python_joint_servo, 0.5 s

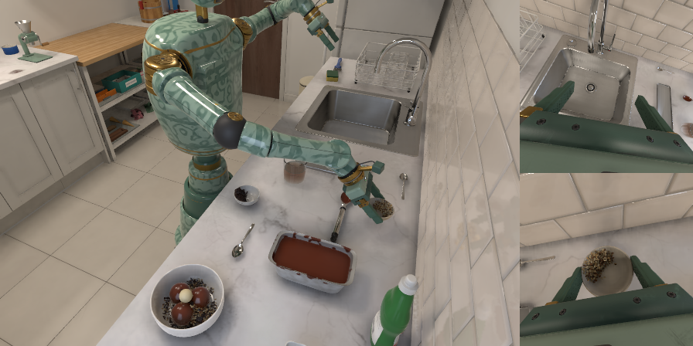R joints 84 27 -98 57 -134 44 34, 736 -231 70, 70 4 -72, 7 -100 1, 83. L joints 65 91 -31 136 -133 97 21, 417 381 330, 71 6 -70, 8 -100 0, 110. Torso joints 384. Base. Camera 686 -973 716, -31 72 -62, 91 40 0
right.servo_j([1.475, 0.469, -1.707, 0.993, -2.340, 0.769, 0.598])
right.gripper.move(0.083)
left.servo_j([1.136, 1.581, -0.541, 2.373, -2.328, 1.695, 0.367])
left.gripper.move(0.110)
torso.move(0.384)
base.move(0.000, 0.000, 0.000)

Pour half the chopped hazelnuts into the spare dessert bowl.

right.servo_j([1.377, 0.391, -1.678, 0.833, -2.347, 0.645, 0.602])
right.gripper.move(0.079)
left.servo_j([1.136, 1.583, -0.542, 2.373, -2.325, 1.692, 0.369])
